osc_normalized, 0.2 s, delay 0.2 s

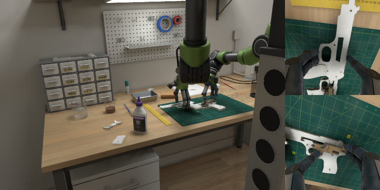R 545 -123 40, 1 0 -100, 47 -88 1, 62, tips 0 -40 145, 12 37 146, -12 41 147. L 520 66 47, -1 1 -100, 100 10 -1, 67, tips 0 43 145, 12 -42 147, -12 -41 147. Base. Camera -517 546 491, 92 -23 -32, -26 -96 -5

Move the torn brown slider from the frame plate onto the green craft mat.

[0.003, -0.160, 0.039, 0.000, 0.000, 0.000, 0.24, 0.000, 0.000, 0.000, 0.000, 0.000, 0.000, 0.000, 0.000, 0.000, 0.000, 0.000, 0.000, 0.000, 0.000, 0.000, 0.17, 0.000, 0.000, 0.000, 0.000, 0.000, 0.000, 0.000, 0.000, 0.000, 0.000, 0.000, 0.000]
